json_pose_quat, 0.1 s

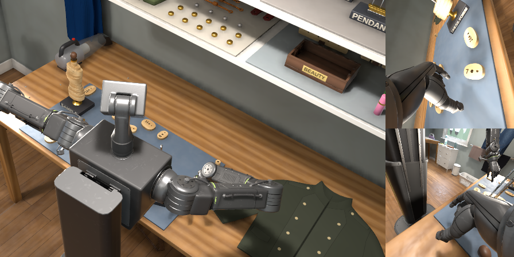R 274 -118 108, -41 -12 -90, -30 95 0, 43, tips 12 1 104, 13 77 105, 6 37 62, -8 34 55, -18 33 50. L 316 384 79, 30 22 -93, -58 81 0, 42, tips 12 -2 105, 13 -76 105, 5 -37 62, -8 -33 55, -18 -33 49. Base. Camera -708 -574 1596, 65 30 -70, 51 -85 11
{"right": {"position": [0.274, -0.118, 0.108], "rotation": [0.218, 0.147, -0.964, 0.031], "gripper": 0.043, "thumb": [0.012, 0.001, 0.104], "index": [0.013, 0.077, 0.105], "middle": [0.006, 0.037, 0.062], "ring": [-0.008, 0.034, 0.055], "little": [-0.018, 0.033, 0.050]}, "left": {"position": [0.316, 0.384, 0.079], "rotation": [0.180, -0.301, 0.935, 0.059], "gripper": 0.042, "thumb": [0.012, -0.002, 0.105], "index": [0.013, -0.076, 0.105], "middle": [0.005, -0.037, 0.062], "ring": [-0.008, -0.033, 0.055], "little": [-0.018, -0.033, 0.049]}, "base": [0.000, 0.000, 0.000]}

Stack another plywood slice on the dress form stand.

{"right": {"position": [0.273, -0.117, 0.109], "rotation": [0.218, 0.147, -0.964, 0.032]}, "left": {"position": [0.316, 0.385, 0.079], "rotation": [0.180, -0.301, 0.935, 0.058], "little": [-0.017, -0.033, 0.050]}, "base": [-0.007, 0.025, -0.049]}
